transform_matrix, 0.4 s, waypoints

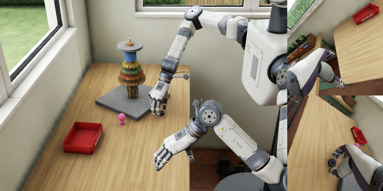R 468 -202 25, -1 0 -100, 67 74 0, 45, tips 15 17 124, 24 76 125, 6 76 125, -10 41 62, -22 40 57. L 492 320 161, 0 0 -100, -100 0 0, 96, tips 15 12 123, 21 -106 124, 4 -106 125, -13 -107 122, -28 -104 102. Base. Camera 658 1204 958, -7 -86 -51, -99 10 -3
right matrix: -0.743 0.669 -0.007 0.468 0.669 0.743 0.002 -0.202 0.006 -0.003 -1.000 0.025; gripper: 0.045; thumb: 0.015 0.017 0.124; index: 0.024 0.076 0.125; middle: 0.006 0.076 0.125; ring: -0.010 0.041 0.062; little: -0.022 0.040 0.057
left matrix: 0.000 -1.000 0.000 0.492 -1.000 0.000 0.001 0.320 -0.001 0.000 -1.000 0.161; gripper: 0.096; thumb: 0.015 0.012 0.123; index: 0.021 -0.106 0.124; middle: 0.004 -0.106 0.125; ring: -0.013 -0.107 0.122; little: -0.028 -0.104 0.102
base: 0.000 0.000 0.000

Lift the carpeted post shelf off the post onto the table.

right matrix: -0.553 0.833 -0.022 0.481 0.825 0.552 0.119 -0.224 0.111 0.048 -0.993 0.169; middle: 0.007 0.076 0.125; ring: -0.010 0.040 0.066; little: -0.021 0.039 0.059
left matrix: 0.000 -1.000 0.000 0.492 -1.000 0.000 0.001 0.320 -0.001 0.000 -1.000 0.162
